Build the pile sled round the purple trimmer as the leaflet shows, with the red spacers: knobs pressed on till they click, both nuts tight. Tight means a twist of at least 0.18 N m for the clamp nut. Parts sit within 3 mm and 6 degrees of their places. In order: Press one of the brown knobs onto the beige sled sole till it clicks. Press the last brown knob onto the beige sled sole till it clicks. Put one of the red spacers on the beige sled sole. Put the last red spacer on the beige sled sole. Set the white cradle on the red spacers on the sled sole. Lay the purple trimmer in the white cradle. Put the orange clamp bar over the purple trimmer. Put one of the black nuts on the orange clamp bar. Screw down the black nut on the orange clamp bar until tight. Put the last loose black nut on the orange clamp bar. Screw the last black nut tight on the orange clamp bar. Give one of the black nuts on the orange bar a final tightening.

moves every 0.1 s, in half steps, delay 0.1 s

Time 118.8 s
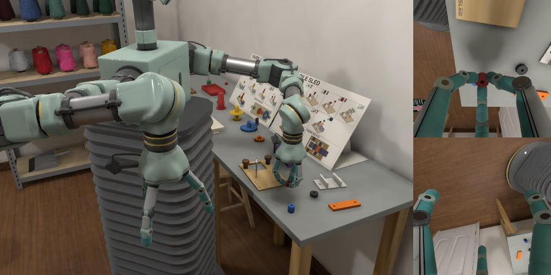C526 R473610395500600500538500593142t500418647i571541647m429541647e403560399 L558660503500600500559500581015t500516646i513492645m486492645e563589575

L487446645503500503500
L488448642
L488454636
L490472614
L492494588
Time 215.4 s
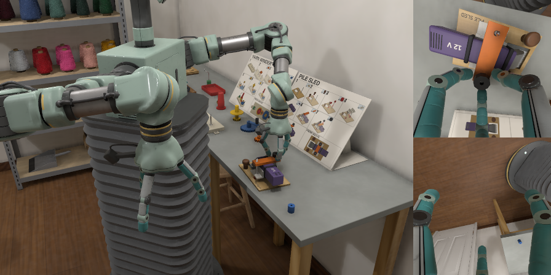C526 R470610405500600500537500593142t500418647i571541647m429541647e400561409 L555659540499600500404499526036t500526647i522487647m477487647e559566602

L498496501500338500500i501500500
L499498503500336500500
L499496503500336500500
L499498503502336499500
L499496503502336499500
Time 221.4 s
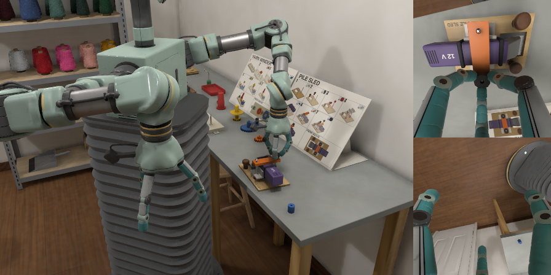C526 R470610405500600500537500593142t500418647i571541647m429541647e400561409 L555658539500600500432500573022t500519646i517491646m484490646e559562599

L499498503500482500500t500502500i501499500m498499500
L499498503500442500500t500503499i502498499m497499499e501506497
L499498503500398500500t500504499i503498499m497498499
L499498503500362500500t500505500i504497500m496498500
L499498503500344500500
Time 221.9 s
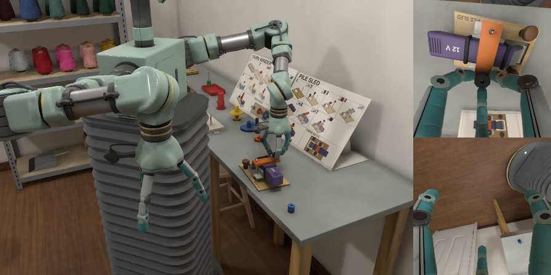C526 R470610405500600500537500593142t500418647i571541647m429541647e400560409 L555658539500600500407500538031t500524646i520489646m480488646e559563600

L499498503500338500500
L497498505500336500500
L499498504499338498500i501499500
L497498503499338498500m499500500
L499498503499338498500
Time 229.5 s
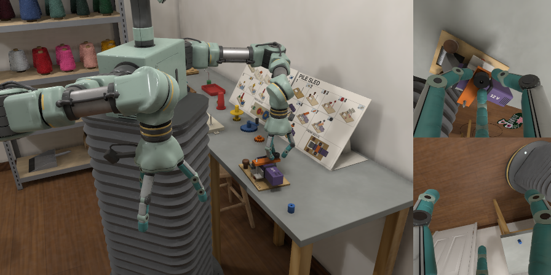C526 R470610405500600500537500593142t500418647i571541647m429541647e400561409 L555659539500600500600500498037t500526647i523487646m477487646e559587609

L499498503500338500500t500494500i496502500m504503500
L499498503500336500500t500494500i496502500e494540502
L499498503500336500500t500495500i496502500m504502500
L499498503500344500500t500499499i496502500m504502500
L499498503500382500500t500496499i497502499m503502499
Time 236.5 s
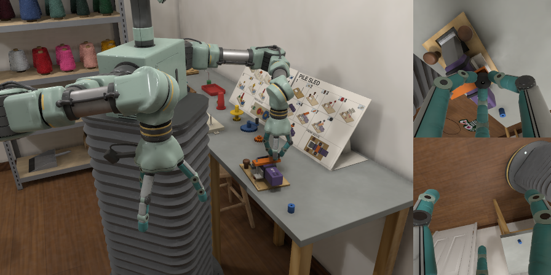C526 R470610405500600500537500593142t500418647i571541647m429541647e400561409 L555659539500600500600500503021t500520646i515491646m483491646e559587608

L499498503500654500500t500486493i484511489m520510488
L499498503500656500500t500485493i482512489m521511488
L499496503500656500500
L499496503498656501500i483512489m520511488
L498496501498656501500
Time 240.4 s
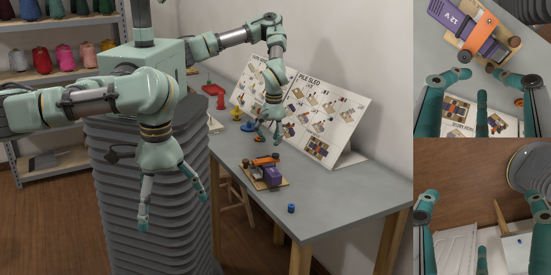C526 R470610405500600500537500593142t500418647i571541647m429541647e400561409 L551649556500600500400500507041t500529646i524486646m475486647e553558622

L461494663500456500500e422554679
L461494663500456500500e400562682
L461496663500456500500e380562672
L461496663500456500500e358572664
L461496663503456501500
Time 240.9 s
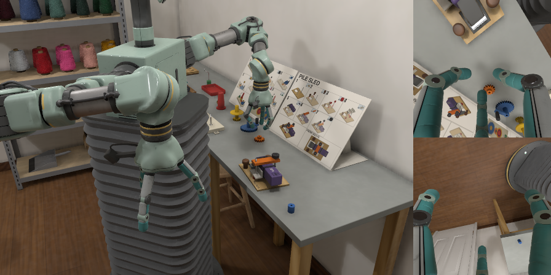C526 R470610405500600500537500593142t500418647i571541647m429541647e400561409 L544648588500600499403500478042t500529646i525485646m475485647e533570659

L461494663503456501500
L461494663503456501500
L460494661500458500500
L460496661500458500500
L459496664502456499500
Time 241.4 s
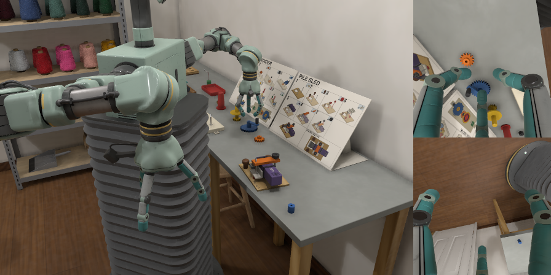C526 R470610405500600500537500593142t500418647i571541647m429541647e400561409 L537647620500600499413500450042t500529646i525485646m475485647e497586681

L459496664503456501500
L462494665503456501500e347530514
L462494665503456501500e365516504
L459494664503452501500e378510498
L452494662502448499500e391502492
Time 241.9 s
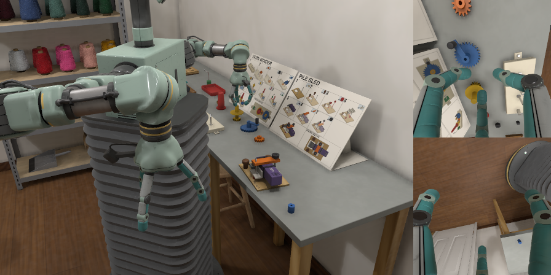C526 R470610405500600500537500593142t500418647i571541647m429541647e401560409 L530647651500600499432499427042t500529646i525485646m475485647e466593685

L445492658502444499500e402498489
L437492654502438499500e410498486
L430492650503430501500e416498485
L422492646503424501500e428504483
L415492644503418501500
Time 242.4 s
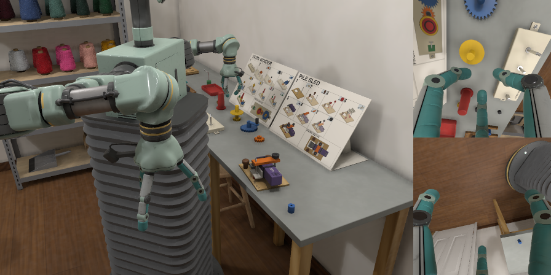C526 R470610405500600500537500593142t500418647i571541647m429541647e401560409 L519646682500600499466499406042t500529646i525485646m475485647e448593682

L413492643502416499500
L411492643502416499500e456498487
L410492641502416499500e468490491
L413496636500418500500e480482496
L418504626501424502500e494486500
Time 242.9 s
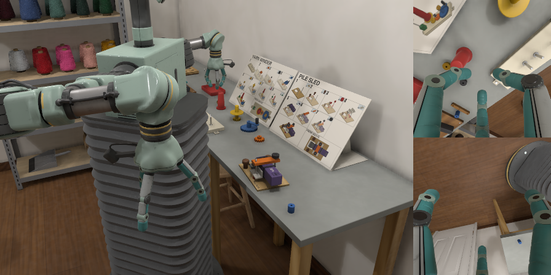C526 R470610405500600500537500593142t500418647i571541647m429541647e401560409 L502645710500600500522500402042t500529646i525485646m475485647e439592680

L429518608500434500500
L444532589503446501500
L458552566503460501500
L472570544503472501500
L482584524e511540496
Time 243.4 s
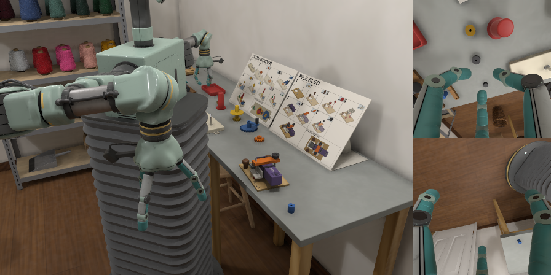C526 R470610405500600500537500593142t500418647i571541647m429541647e401560409 L490650729500600499559500419042t500529646i525485646m475485647e441594680

L493594511
L497586503
L498568501
L498544501
hold
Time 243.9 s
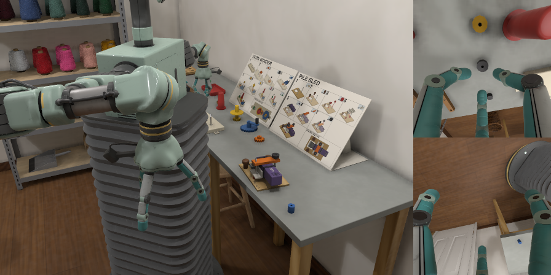C526 R470610405500600500537500593142t500418647i571541647m429541647e401560409 L489666731500600500563500422042t500529646i525485646m475485647e443602679

hold
hold
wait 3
L499498498
hold
L499498496
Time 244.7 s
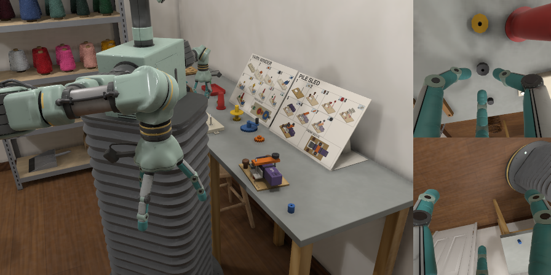C526 R470610405500600500537500593142t500418647i571541647m429541647e401560409 L489668731500600500562500422042t500529646i525485646m475485647e443603679

hold
hold
hold
L500514500
L501528502e509508501
L501546502500498500500e513516500
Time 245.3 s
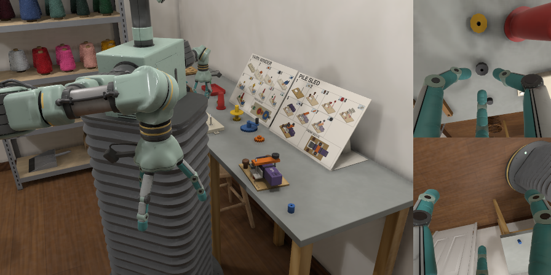C526 R470610405500600500537500593142t500418647i571541647m429541647e401560409 L489669731500600500563500422042t500529646i525485646m475485647e443603679

L501550502
L500544500
L500532500
L497518499
hold
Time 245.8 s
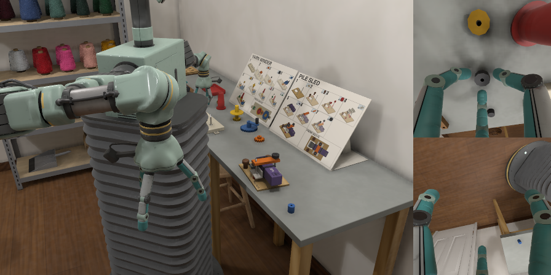C526 R470610405500600500537500593142t500418647i571541647m429541647e401560409 L489678731499600500563500423042t500529646i525485646m475485647e445607678

hold
hold
L500498500t500497500i497502500m503502500
Lt500489500i490506500m510506500
Lm510506500
Lt500498500i496502499m504502499
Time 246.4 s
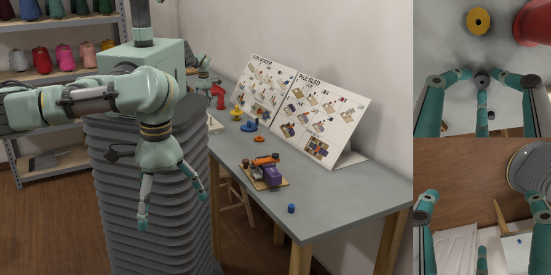C526 R470610405500600500537500593142t500418647i571541647m429541647e401560409 L489679731499600500563500422030t500522646i520488647m480488647e445607678

Lt500493497i490506495m511506495
Lt500487494i483510490m518510490
Lt500483492i480512488m521512488
Lm519511489
hold
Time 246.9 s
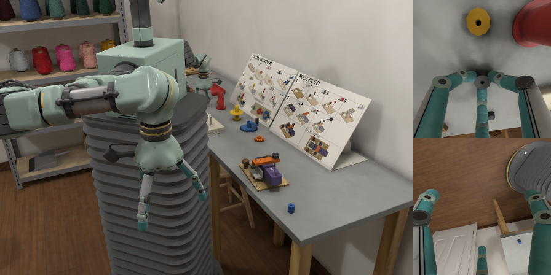C526 R470610405500600500537500593142t500418647i571541647m429541647e401560409 L489679731499600500563500423020t500519646i515491645m485491645e445607678

Li483510490
Lt500490496i490505496m511508494
hold
hold
L498482501i489506494m511509493
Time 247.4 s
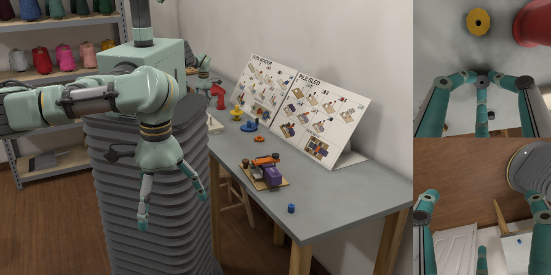C526 R470610405500600500537500593142t500418647i571541647m429541647e401560409 L489679731499600500563500422019t500519646i515492645m485491645e445607678

L498460501
L498422501e483456507
L499388498e478436511
L501366491499498498500e474424510
L507362481499496498500t500488495m513509493e473418508
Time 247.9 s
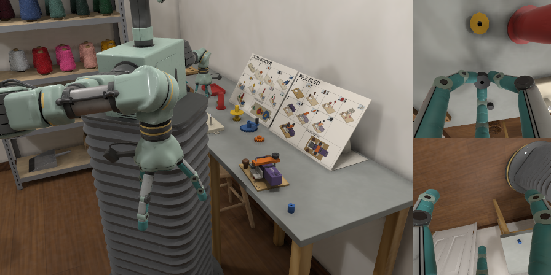C526 R470610405500600500537500593142t500418647i571541647m429541647e401560409 L489667731500600500563501423019t500519646i514492645m485491645e442598680

L517380459500490500500t500487493i487507493m515511491e471434501
L528406435500486500500t500485493i485508492m517512490e474456498
L541440403498478501500t500484492i485509491m518513489e475484493
L551466381498472501500e481508491
L558484364498466501500e489522493
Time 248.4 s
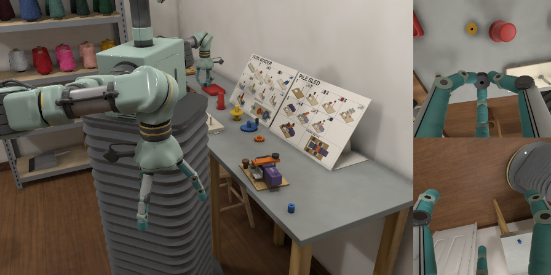C526 R470610405500600500537500593142t500418647i571541647m429541647e401560409 L494647720500600501570500428018t500518646i513492644m485492645e436590679

L561494355500464500500t500486493i484510491m518509490e498532494
L564498350500464500500i483512490m519505490
L564498350500464500500e525526505
L564498350497464499500e541522510
L564498350497462499500i482512489m520505490e553512515
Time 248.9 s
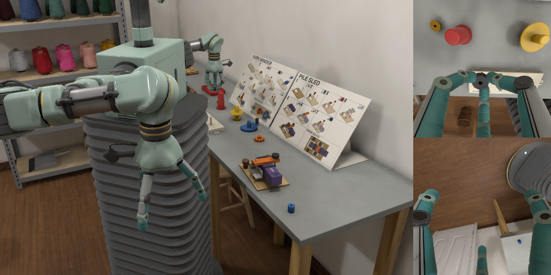C526 R470610405500600500537500593142t500418647i571541647m429541647e401560409 L506646692500600501584501446017t500516645i515491646m485495645e439596679

L564500350497462499500
L564498350500462500500i481512488m516503492
L564498350500464500500
L564498350500464500500e623514518
L563498353497464499500
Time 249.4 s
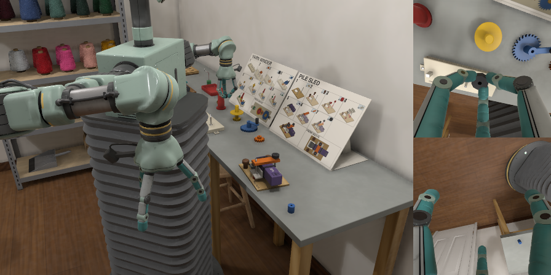C526 R470610405500600500537500593142t500418647i571541647m429541647e401560409 L519646662499600501595501469015t500515644i516491646m487495644e456599683

L563498353497462499500t500489494m516502492
L563496353499462498500e664478501
L563496353499462498500e678442493
L560496351500462500500e693402480
L556498350498460501500t500491496i477510487m516502492e699386459
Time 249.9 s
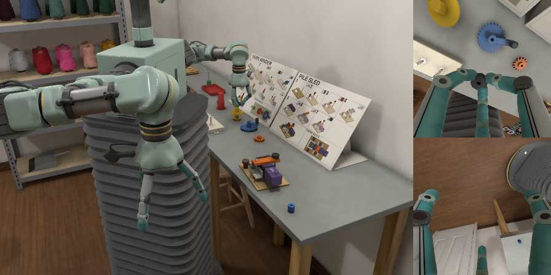C526 R470610405500600500537500593142t500418647i571541647m429541647e401560409 L532646633500600502600500493016t500514643i518492646m488494644e489593683

L546498345498456501500e698384436
L535500342497452499500e693402412
L523500340497448499500e683418388
L512500337497444499500i476508486e672436373
L501500336497442499500
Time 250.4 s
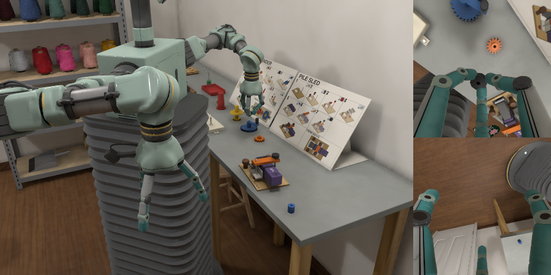C526 R470610405500600500537500593142t500418647i571541647m429541647e400560409 L540646603500600503597500523016t500513644i519493646m488492644e526573666

L492498335497438499500
L488500334497436499500t501493496i475508486m516503492
L486500335497436499500
L487500337497436499500t501494497i473508486e593512328
L487500337497436499500e576516327
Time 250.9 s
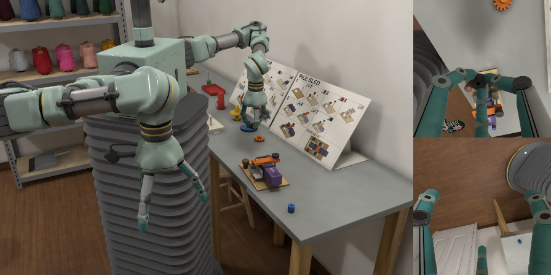C526 R470610405500600500537500593142t500418647i571541647m429541647e400560409 L539647571500600503580498560017t500513643i520491646m487492644e551571633

L487500338498436501500e559520326
L486500343498436501500e544524331
L489512363498446501500t501494498i473509485m519504491
L491524392497456499500t501495498
L494536433497472499500t501495497i473509484
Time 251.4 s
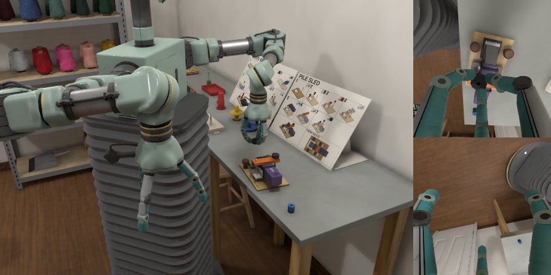C526 R470610405500600500537500593142t500418647i571541647m429541647e400560408 L537647540499600503549498587018t500514644i519490647m486491645e560575602

L496534466t501495497m520504490
L497522490t501495497i472508484
Lt501495498
L499502503t501496498
L499500503500500500500t501496498m522503489
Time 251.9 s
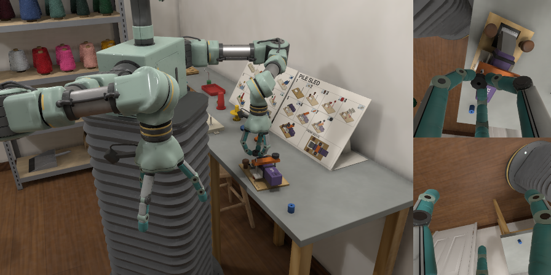C526 R470610405500600500537500593142t500418647i571541647m429541647e400560408 L537653534499600502541499591019t500514644i519490646m485491646e560579598

Lt501496498
L499498503t501496499
Lt501496499i471507484
Lt501496499
L500496506t501496498
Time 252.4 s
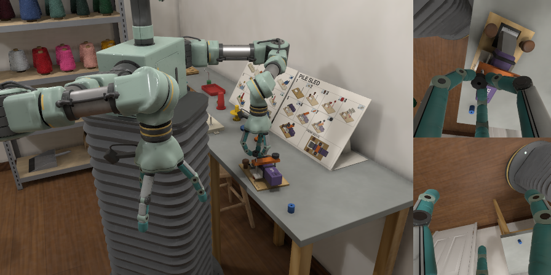C526 R470610405500600500537500593142t500418647i571541647m429541647e400560408 L537653534499600502541499591020t500515645i519490646m484491646e560580597

Lt501496498
Lt502497498
Lt502497499
Lt502497499
Lt502497499
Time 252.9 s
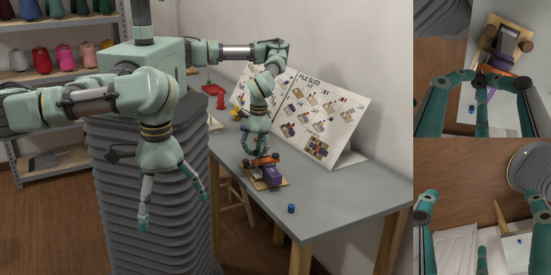C526 R470610405500600500537500593142t500418647i571541647m429541647e400560408 L537653534499600502541499591020t500515645i519490646m484491646e560579598

Lt502496498m523504488
Lt502496498
L499500503t502496498
L499502504498500501500t502497498
L500506506t502497499
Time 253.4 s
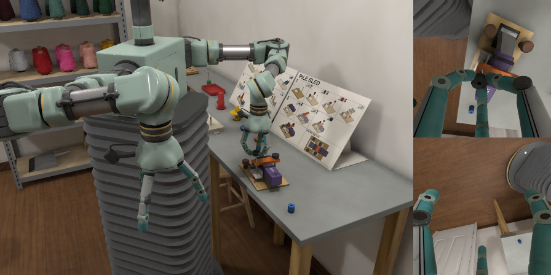C526 R470610405500600500537500593142t500418647i571541647m429541647e400560408 L537653534499600502541499591020t500515644i519490646m484491646e560580598

L500508508496500501500t501497499
L500510508496500499500t501497499
L500510506t501496498
L499510504t501496498
L499512503498500501500t501496498
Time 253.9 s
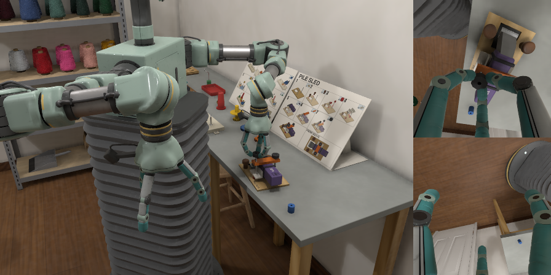C526 R470610405500600500537500593142t500418647i571541647m429541647e400560408 L537655535499600500541500591020t500515645i518490646m484491646e560581600

L499512503t501497499
L499512503t501497499
L499512504t501497499
L499512503t501496498
L499512503t501496498
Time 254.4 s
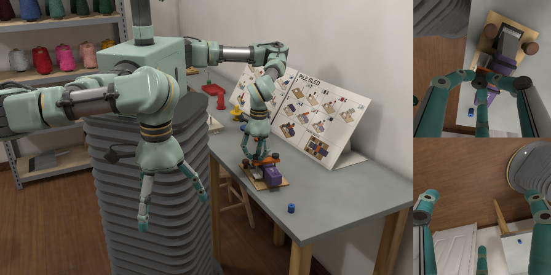C526 R470610405500600500537500593142t500418647i571541647m429541647e400560408 L537658535499600499541501591020t500515645i518490646m484491646e560584600

L499508503t501496498
L499498503t501496498
Lt501496498
Lt501496498
Lt501496498
Lt501496498
Lt501496498
L499498503500502500500t501496498
L499498503500536500500t501496498
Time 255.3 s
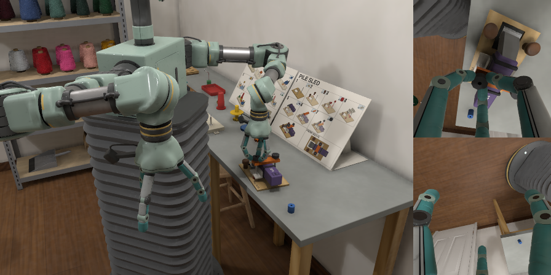C526 R470610405500600500537500593142t500418647i571541647m429541647e400560408 L537658535499600499541501591020t500515645i518489646m484492645e560584600

L500498500500584500500t501496498
L499498498500628500500t501496498
L499498498500652500500t501496498m524502488
L497498497500662500500t501496498e501448470
L497498497499666498500t501496498i474510484
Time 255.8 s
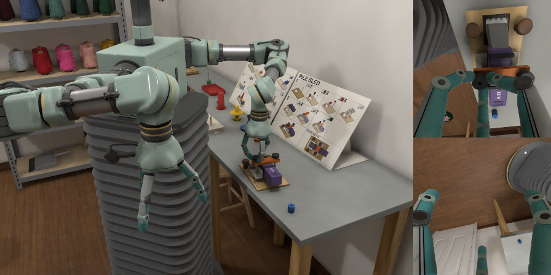C526 R470610405500600500537500593142t500418647i571541647m429541647e400560408 L537659534498600500587501549020t500516645i517488646m483493645e560578597

L495498497499666498500t501496498
L496498499500666500500t501496499m524501489e497446463
L494498500500666500500t501495499
L494498500500666500500t501495498m524500489
L492498502500666500500t501495498
